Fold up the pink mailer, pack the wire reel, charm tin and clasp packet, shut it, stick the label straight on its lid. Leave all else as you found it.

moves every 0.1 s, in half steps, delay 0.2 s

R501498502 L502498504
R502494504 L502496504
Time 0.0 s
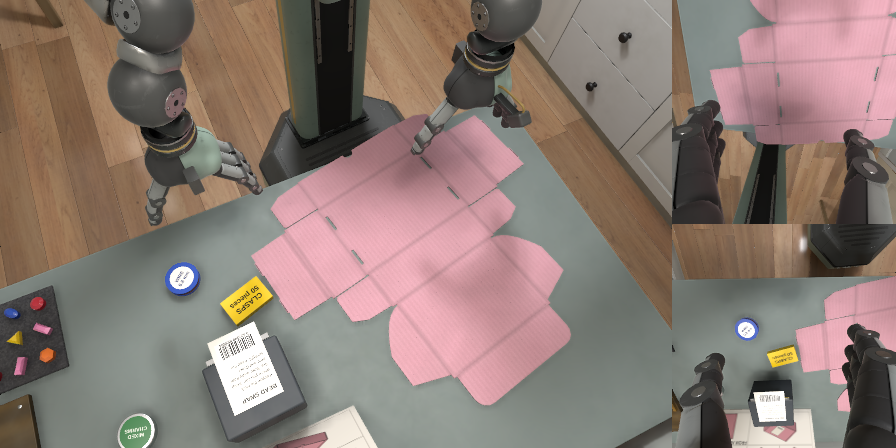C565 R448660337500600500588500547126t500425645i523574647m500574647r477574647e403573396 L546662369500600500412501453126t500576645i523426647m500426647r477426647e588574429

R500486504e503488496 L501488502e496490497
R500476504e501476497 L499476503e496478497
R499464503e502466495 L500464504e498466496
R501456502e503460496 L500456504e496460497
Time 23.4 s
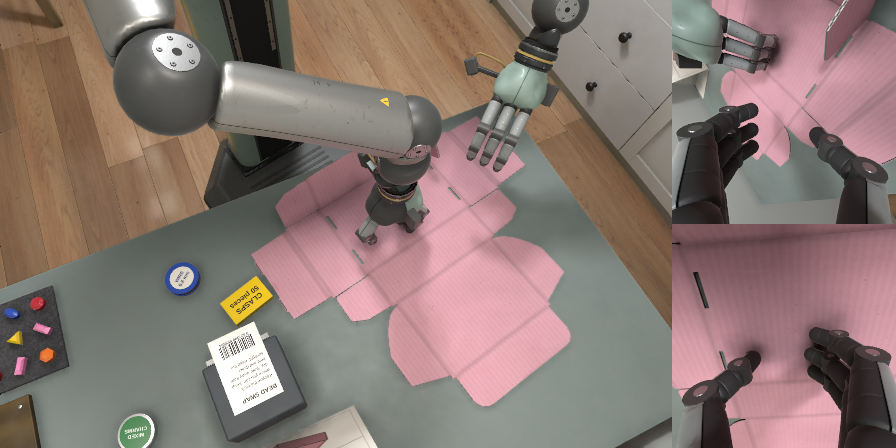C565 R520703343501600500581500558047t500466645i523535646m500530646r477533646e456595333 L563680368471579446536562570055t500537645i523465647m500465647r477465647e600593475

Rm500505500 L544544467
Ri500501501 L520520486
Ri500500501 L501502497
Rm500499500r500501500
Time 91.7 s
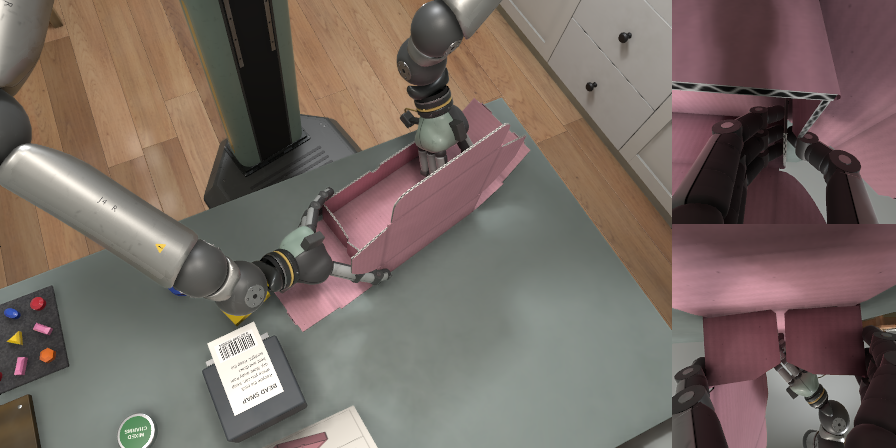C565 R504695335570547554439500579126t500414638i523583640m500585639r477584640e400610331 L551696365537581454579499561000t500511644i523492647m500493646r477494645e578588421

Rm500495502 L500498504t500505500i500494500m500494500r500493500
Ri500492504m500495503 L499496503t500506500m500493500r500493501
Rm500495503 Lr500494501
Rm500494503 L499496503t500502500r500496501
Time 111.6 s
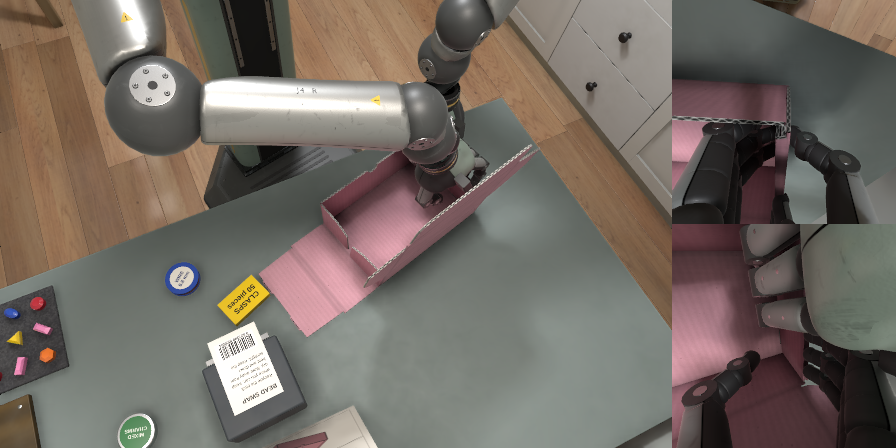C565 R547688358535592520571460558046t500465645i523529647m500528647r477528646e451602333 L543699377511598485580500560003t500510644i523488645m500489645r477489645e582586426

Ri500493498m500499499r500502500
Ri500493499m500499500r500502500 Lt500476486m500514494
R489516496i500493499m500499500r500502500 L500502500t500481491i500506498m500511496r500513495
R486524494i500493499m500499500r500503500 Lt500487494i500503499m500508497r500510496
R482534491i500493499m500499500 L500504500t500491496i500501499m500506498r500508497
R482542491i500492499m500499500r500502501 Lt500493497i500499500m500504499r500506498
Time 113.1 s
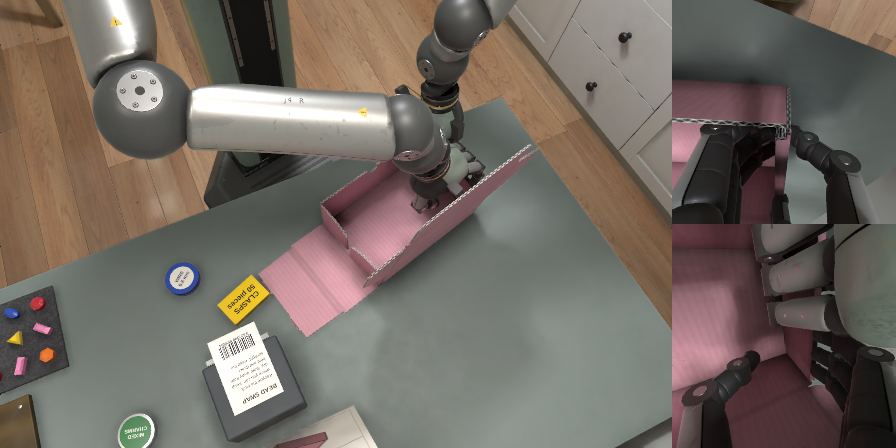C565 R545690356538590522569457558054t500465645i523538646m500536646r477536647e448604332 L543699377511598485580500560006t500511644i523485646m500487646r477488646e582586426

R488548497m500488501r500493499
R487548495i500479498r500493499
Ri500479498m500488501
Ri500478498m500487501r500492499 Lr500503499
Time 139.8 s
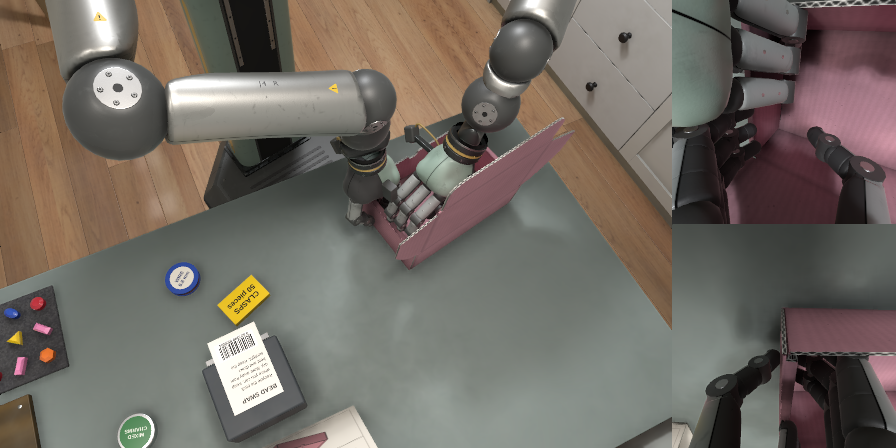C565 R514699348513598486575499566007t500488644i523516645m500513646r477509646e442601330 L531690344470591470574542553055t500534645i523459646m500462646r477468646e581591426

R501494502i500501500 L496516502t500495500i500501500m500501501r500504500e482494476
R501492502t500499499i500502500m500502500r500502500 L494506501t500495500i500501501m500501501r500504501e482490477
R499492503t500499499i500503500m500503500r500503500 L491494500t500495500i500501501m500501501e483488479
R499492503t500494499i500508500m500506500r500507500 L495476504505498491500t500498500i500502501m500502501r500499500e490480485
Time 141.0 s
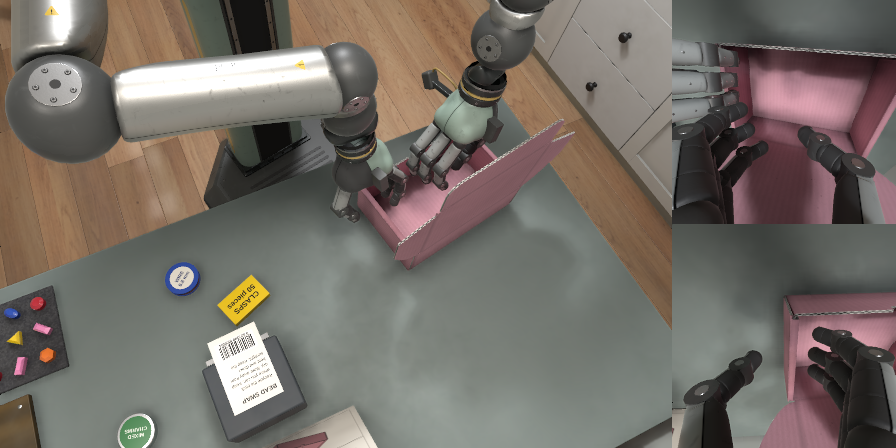C565 R507681345519598493579489561056t500463645i523542647m500537647r477537647e427592325 L544671362490598481585518549043t500524645i523460646m500464646r477476646e587570433

R400492468504502509500i500505500m500505500 L532472529504536489500i500509500m500510500
R403496469503500510500i500501500 L528474526505534491500i500511500m500505500
R403496469502500508500i500499500 L527476524503534492500t500497499i500501500m500501500r500501500
R401496470502500508500i500498500 L528476526503536492500t500486496i500504499m500506499r500507499
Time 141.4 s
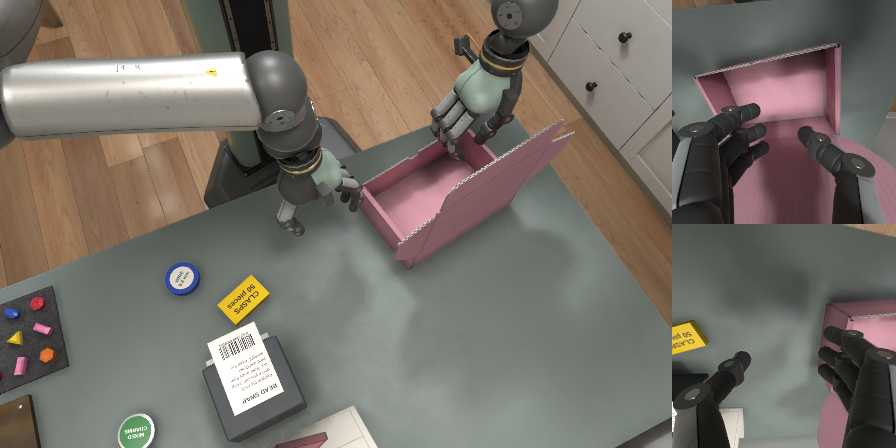C565 R486679337514599496580491559074t500454645i523550647m500545647r477546647e407589325 L551665368493599486596510524031t500524645i523470647m500475646r477477646e589563438

R401496470503500510500i500497500 L528476526503536492500t500501500i500502500m500502500r500500501
R402496467503500510500i500497500 L528474526502534490500i500504500
R402496467502500508500e426482527 L528476526502534490500i500504501r500497501
R403498469502500508500 L528476526503534492500i500502500
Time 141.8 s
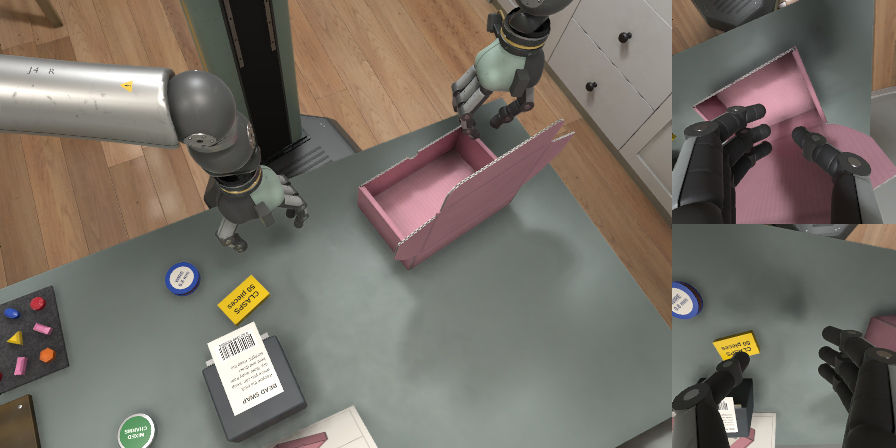C565 R466678331508600498580495559075t500453645i523548647m500545647r477546647e393587328 L556660373496599489600504501024t500519644i523473646m500478646r477479646e590559441

R404502471503500510500 L530474525503536492500i500503500
R408518471502500508500 L529476524503536492500e500474518
R415538472501500506500 L530478521503534492500e498476514
R432562479 L531476514501534493500e499480516
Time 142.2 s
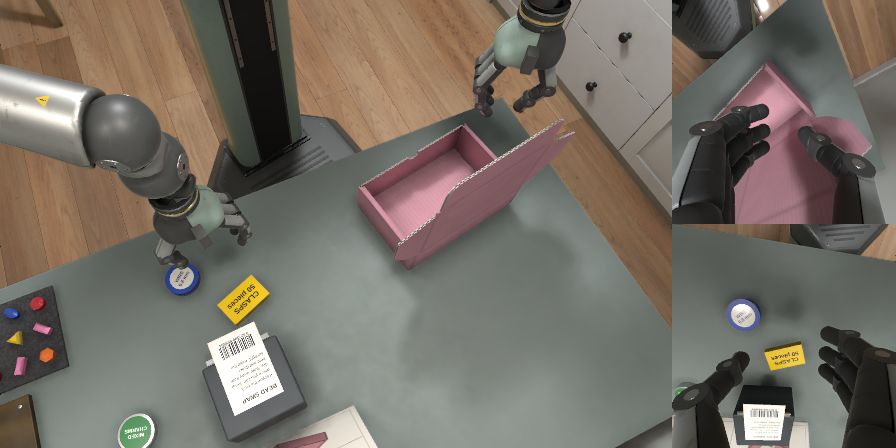C565 R442679323502600500581499559075t500453645i523546647m500546647r477546647e373584336 L564654379500600492596498471029t500524645i523476646m500478646r477477647e590552447

R450582484 L533478508500536496500e500482518
R471562492 L533480500497536499500
R490524498 L537480489496536502500
L537484475496536506500
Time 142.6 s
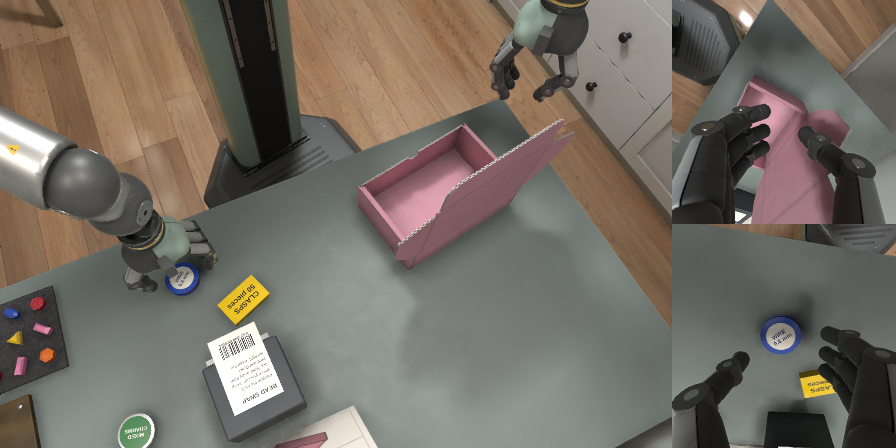C565 R430694319500600500581500559075t500453645i523546647m500546647r477546647e369588340 L570650380501600491584495446029t500524645i523477646m500478646r477477647e591548452

L537486462494534510500
L539488452493532512500
R499498503 L536490447493532512500
L526494463494522510500
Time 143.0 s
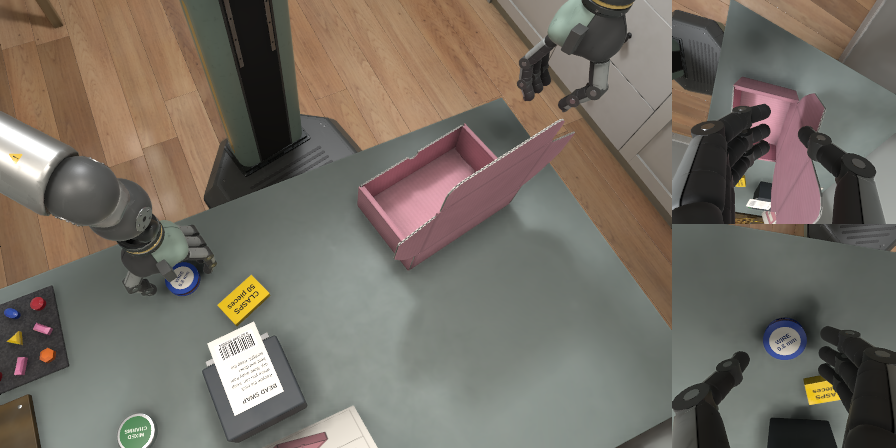C565 R430695319500600500581500559075t500453645i523546647m500546647r477546647e369588340 L578647373492599489570497428029t500524645i523477646m500478646r477477647e591548452

L509496487497510504500
hold
hold
hold
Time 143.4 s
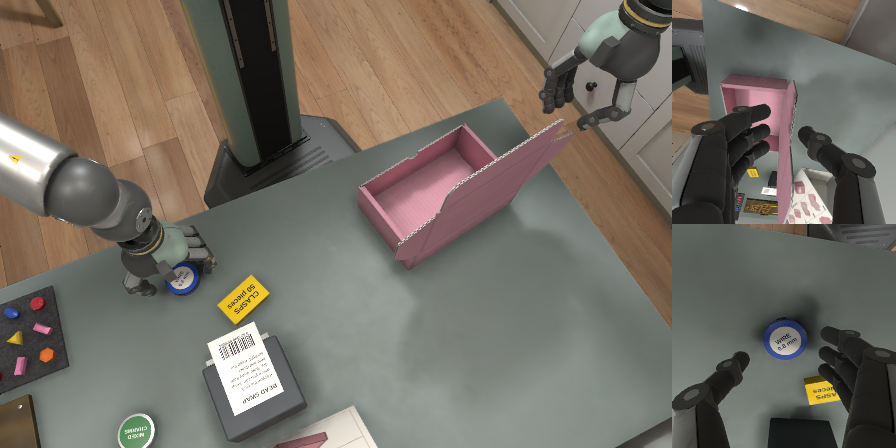C565 R430695319500600500581500559075t500453645i523546647m500546647r477546647e368588340 L582646366485598488559499419029t500524645i523477646m500478646r477477647e590550448

hold
hold
R500498504 L502502504
hold
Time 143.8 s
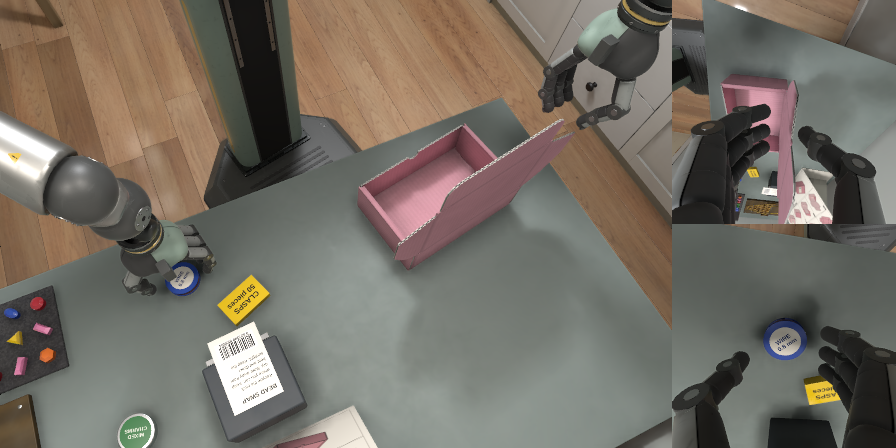C565 R430695319500600500581500559075t500453645i523546647m500546647r477546647e369588340 L582646367485598488559499420029t500524645i523477646m500478646r477477647e590550448

R500498504
hold
hold
R500516504500502500500
R499534507500504500500
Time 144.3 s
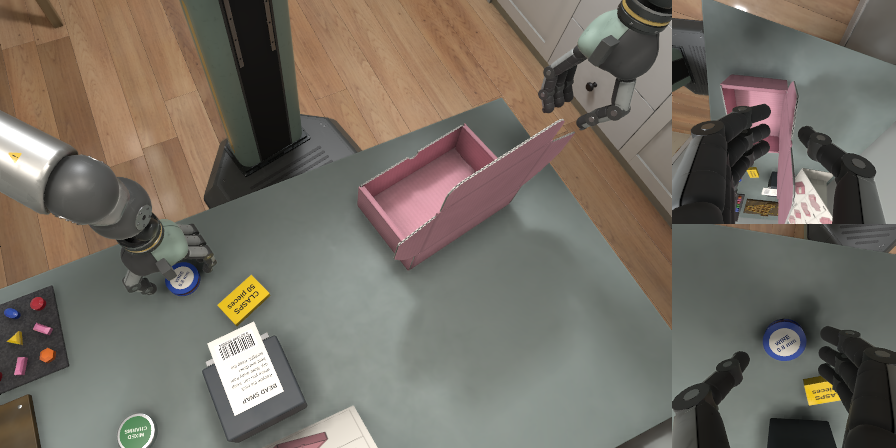C565 R430695319500600500581500559075t500453645i523546647m500546647r477546647e368588340 L582646367485598488559499420029t500524645i523477646m500478646r477477647e590550448

R499540507500504500500 L499498503
R498534505500504500500
R498520505
hold
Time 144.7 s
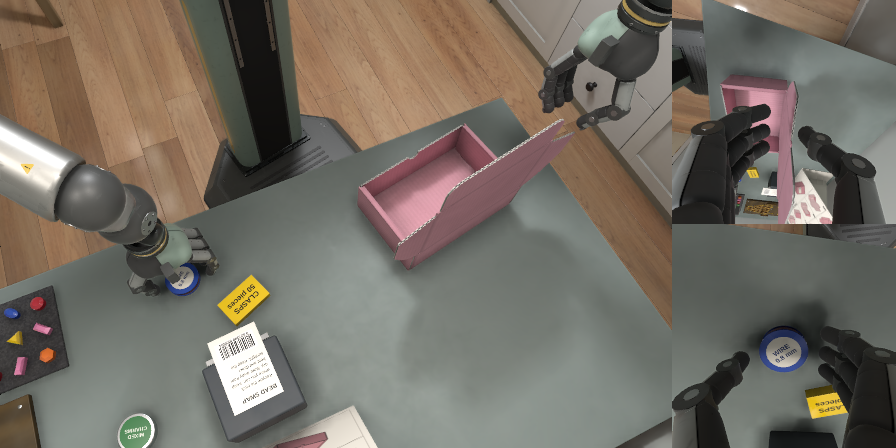C565 R430701320500600500582500557075t500453645i523546647m500546647r477546647e370590339 L582646367485598488559499420029t500524645i523477646m500478646r477477647e590550448

hold
Rt500501500i500498500m500498500r500498500
Rt500504500i500495500m500495500r500495500
Rt500508500i500492500m500491500r500491500
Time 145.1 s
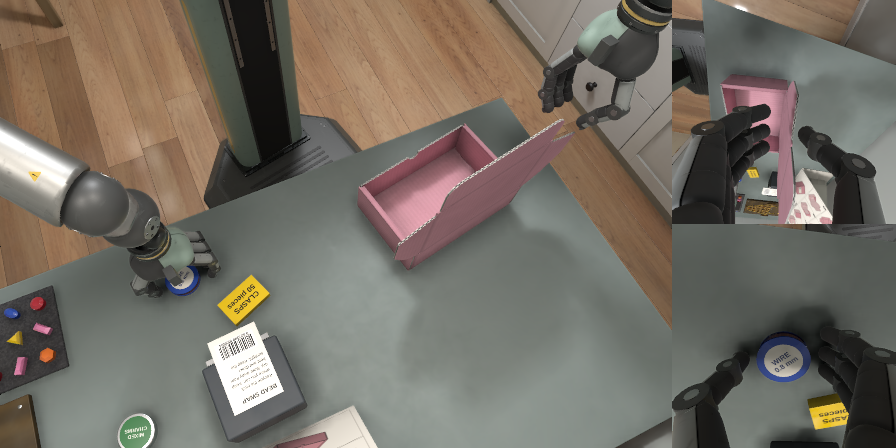C565 R430703320500600500582500557075t500453645i523546647m500545647r477546647e370591339 L582646367485598488559499420029t500524645i523477646m500478646r477477647e590550448

Rt500511500i500489500m500489500r500489500
Rt500512500i500488500m500488500r500488500
Rt500501500i500499500m500499500r500499500
Rt500506499i500497499m500497499r500497499
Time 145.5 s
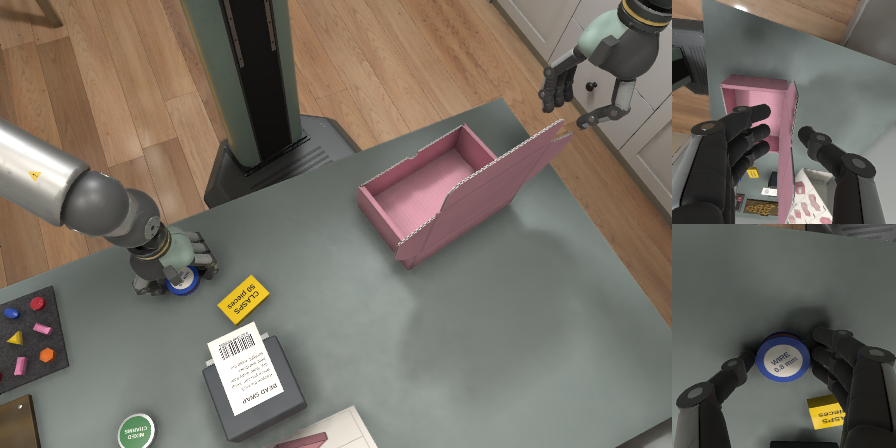C565 R430703320500600500582500557055t500462645i523535647m500535647r477536647e370591339 L582646367485598488559499420029t500524645i523477646m500478646r477477647e590550448

Rt500511498i500496499m500494499r500496499
Rt500515497i500493499m500492499r500493499
Rt500512498m500492499
Rt500512498i500494500m500487499r500493500
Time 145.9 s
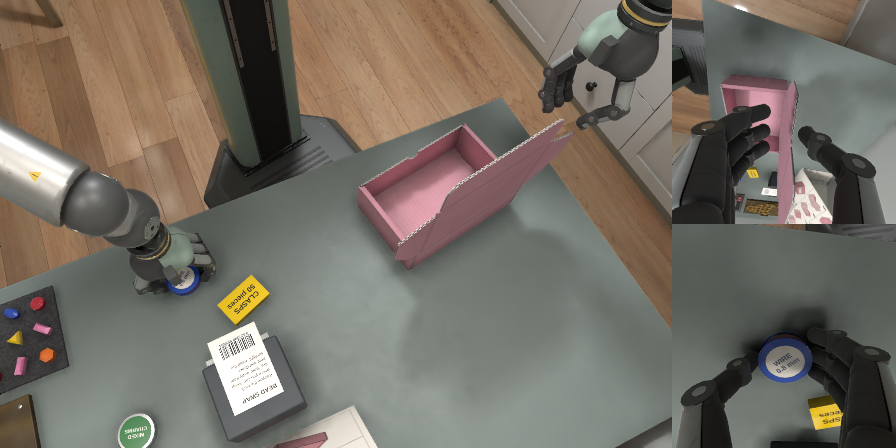C565 R430703320500600500582500557049t500467644i523531646m500534646r477531646e370591339 L582646367485598488559499420029t500524645i523477646m500478646r477477647e590550448

Rm500486498r500493499
Rt500512498i500496500
R501494502m500486498
R504466503
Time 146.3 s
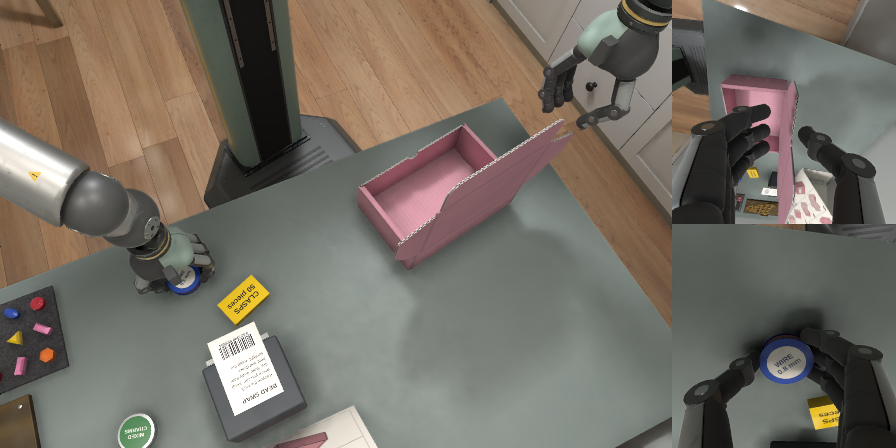C565 R430703320500600500582500557048t500468644i523525646m500534647r477529646e370591339 L582646367485598488559499420029t500524645i523477646m500478646r477477647e590550448

R507434505
R519410511t500511498r500495499
R535402517m500487498e511474490
R556414524t500510498i500501500e531476476
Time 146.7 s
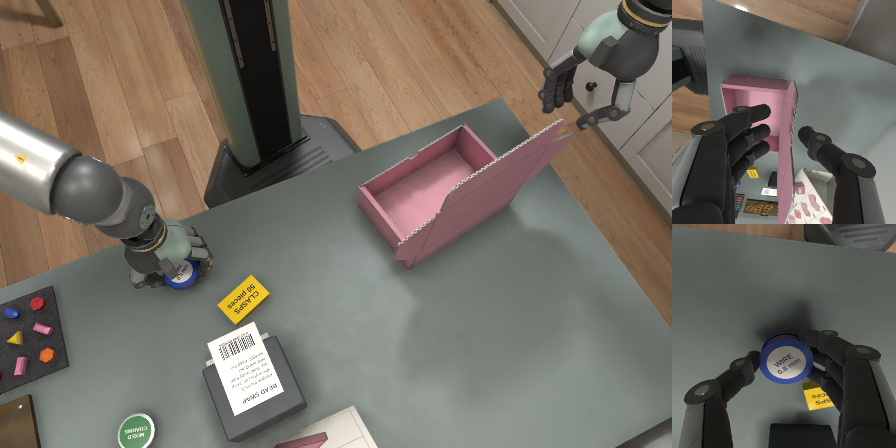C565 R432691321501600500582500557048t500468645i523525646m500534647r477529646e368587340 L582646367485598488559499420029t500524645i523477646m500478646r477477647e590550448

R576434532m500488498r500496499
R590462539e579486453
R599482543e599472448
R600494545e612468450
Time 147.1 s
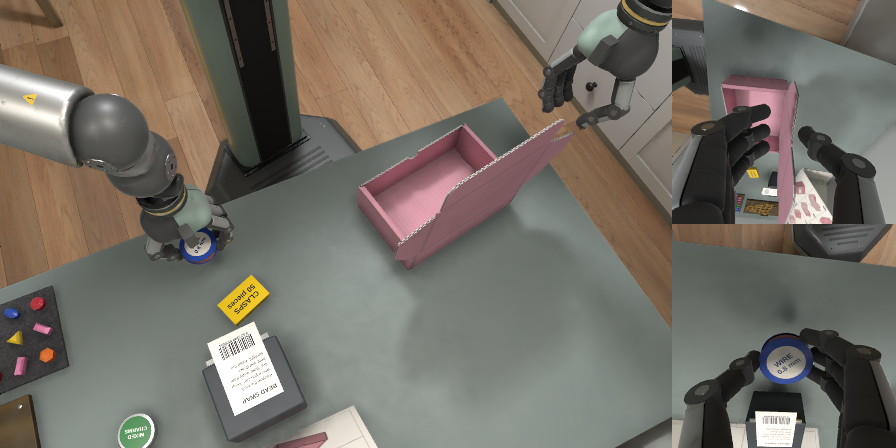C565 R447677327500600500582500557049t500468645i523525646m500534647r477529646e378583333 L582646367485598488559499420029t500524645i523477646m500478646r477477647e590550448

R600498545e619470460 Le498500496
R600498545500500500500e623472469
R597498544e617490481
R600500545e615502489
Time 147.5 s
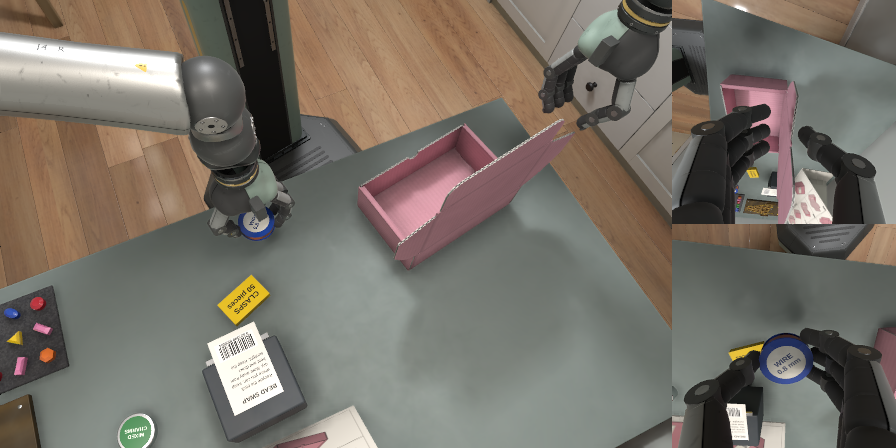C565 R470676337500600500582500557049t500468645i523525646m500534647r477529646e404576325 L582646367485598488559499420029t500524645i523477646m500478646r477477647e590549448

R600500545e615504498
R601498542
R601500544
R600500545e613486523
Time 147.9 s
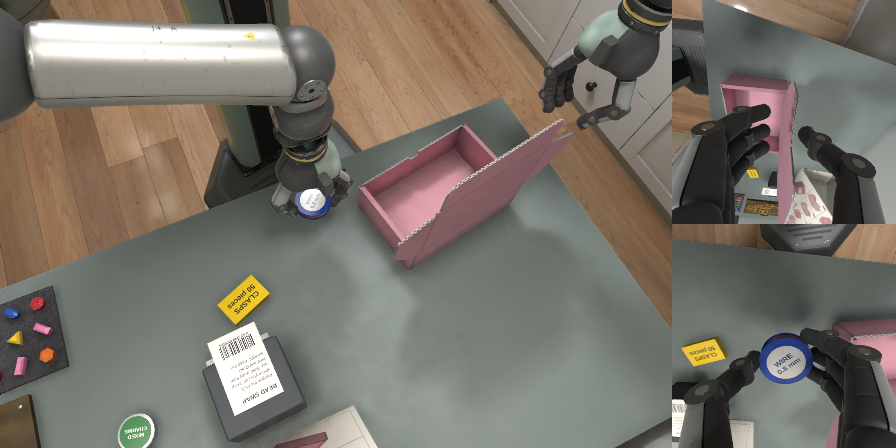C565 R492676346500600500582500557049t500468645i523525646m500534647r477529646e429576324 L582646367485598487559499420029t500524645i523477646m500478646r477477647e590549448

R599498543e614484534
R598498541e602500537
R599500543e595510541
R599498543e594508548
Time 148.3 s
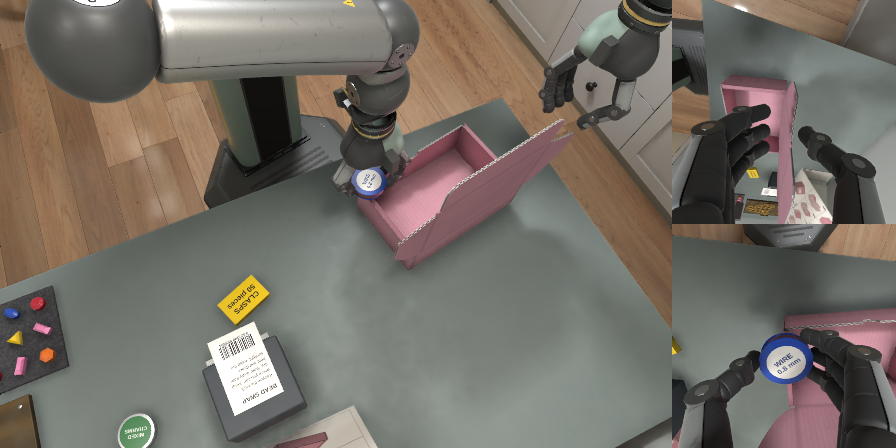C565 R515677356499600500583500557049t500468645i523525646m500534647r477529646e453575330 L582646367485598487559499420029t500524645i523477646m500478646r477477647e590550448

R599500543e592508553
R596506542
R590516539
R560542527
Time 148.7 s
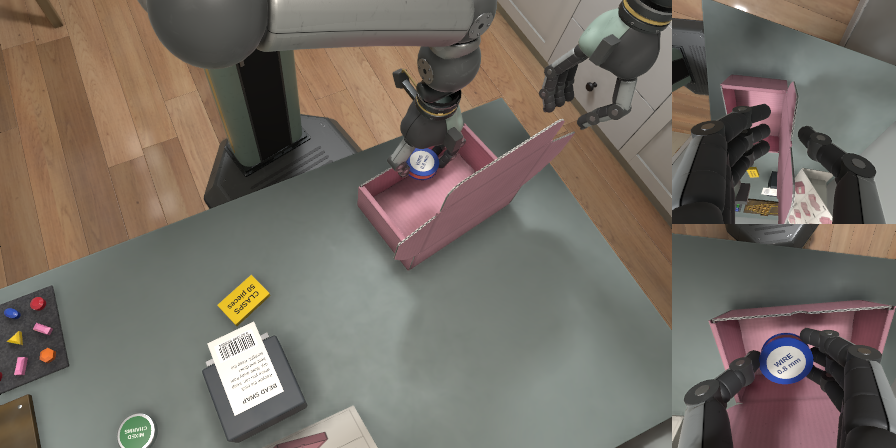C565 R537678365500600500582500557049t500468645i523525646m500534647r477529646e474577343 L582646367485598487559499420029t500524645i523477646m500478646r477477647e590549448

R529570515
R509584505
R498582501
R496566500
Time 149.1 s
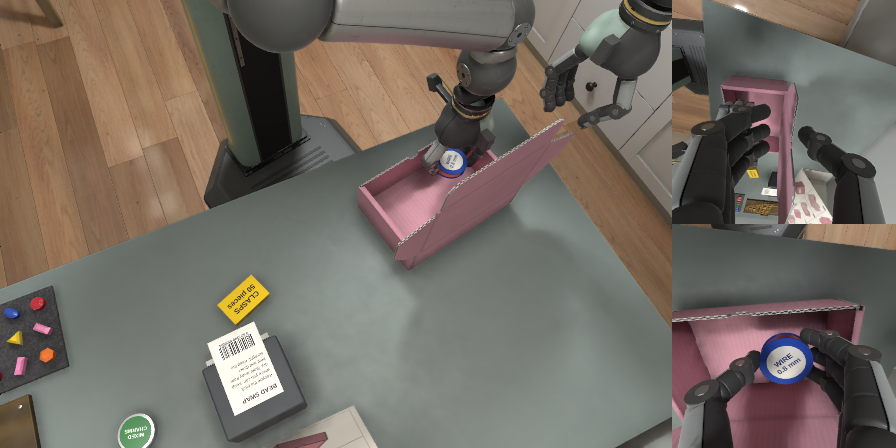C565 R547689369499600500582500557049t500468645i523525646m500534647r477529646e482584351 L583646367485598487559499420029t500524645i523477646m500478646r477477647e590549448

R496546500
R496522502
R496506502
hold
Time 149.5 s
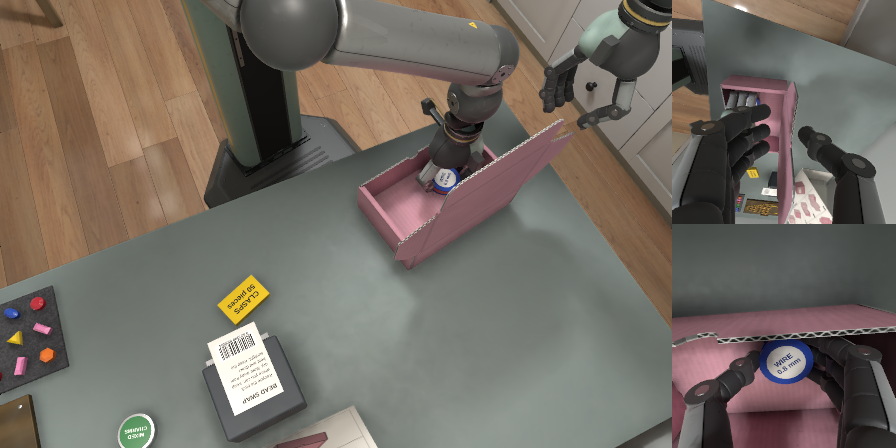C565 R547702369500600500582500557048t500468645i523525646m500534647r477529646e484594354 L582646367485598487559499420029t500524645i523477646m500478646r477477647e590549448

R496500500i500499500m500490499
Rt500508499m500492499r500497500
R496502500t500503500i500499500m500497500r500499500
Rt500499500i500501500m500501500r500501500
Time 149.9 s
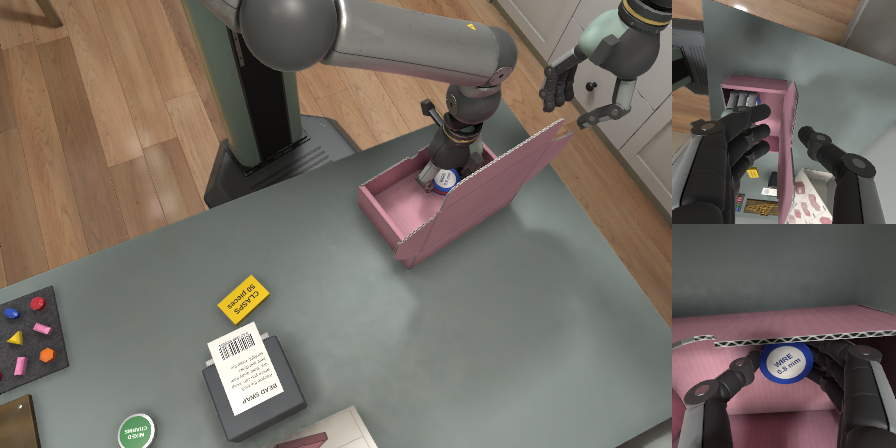C565 R547702369501600500582499557049t500468645i523525646m500534647r477529646e484594354 L582646367485598487559499420029t500524645i523477646m500478646r477477647e590549448

Ri500502500
R496500500t500499500m500501500r500501500
R496498500t500499500i500502500m500501500r500501500
R496490502t500497500i500504500m500503500r500503500
R496460502t500492500i500509500m500507500r500507500
